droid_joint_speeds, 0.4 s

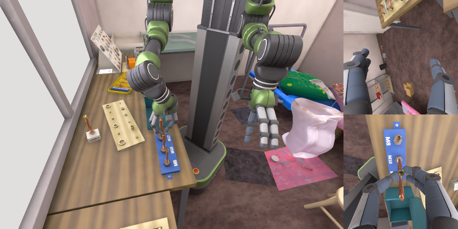R joints -35 19 62 34 -93 66, 444 94 147, 8 -1 -100, 83 -56 7, 10, tips 0 -11 145, 12 13 146, -12 18 146. L joints 29 -23 122 0 -94 1, 380 389 257, 62 35 -71, -61 -35 -71, 126, tips 0 75 145, 12 -74 147, -12 -74 147. Torso joints 829. Base. Camera 759 396 601, -58 -48 -65, -65 76 1

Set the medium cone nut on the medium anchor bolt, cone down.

[-0.11, -0.26, 0.35, -0.26, 1.05, 1.75, 1.00, 0.000, 0.000, 0.000, 0.000, 0.000, 0.000, 0.000, 0.000, 0.000, 0.00, 0.01, -0.01, 0.00, 0.00, 0.00, 0.00, 0.000, 0.000, 0.000, 0.000, 0.000, 0.000, 0.000, 0.000, 0.000, 0.000, 0.000, 0.000, 0.000]
